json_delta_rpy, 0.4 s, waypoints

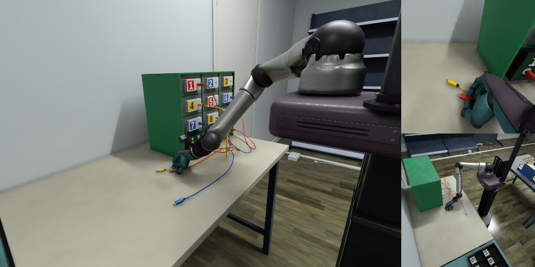R 572 73 -3, 25 46 -85, 90 -42 4, 1, tips 18 35 106, 18 59 108, 6 43 74, -10 40 66, -21 39 59. Base. Camera -9 576 418, 61 -73 -31, -77 -63 -3

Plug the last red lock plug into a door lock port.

{"arm": {"position": {"x": -0.7, "y": 0.4, "z": -4.2}, "rotation": {"roll": 0.2, "pitch": 0.2, "yaw": 0.0}, "grip": 0.00, "thumb": {"thumb_x": 0.0, "thumb_y": 9.2, "thumb_z": -4.3}, "index": {"index_x": 2.0, "index_y": -9.1, "index_z": -5.0}, "middle": {"middle_x": 0.0, "middle_y": 0.0, "middle_z": -3.0}, "ring": {"ring_x": 0.0, "ring_y": 0.0, "ring_z": -3.0}, "little": {"little_x": 0.9, "little_y": 0.0, "little_z": -3.3}}, "base": {"forward": 0.1, "left": 0.0, "turn_left": 0.0}}
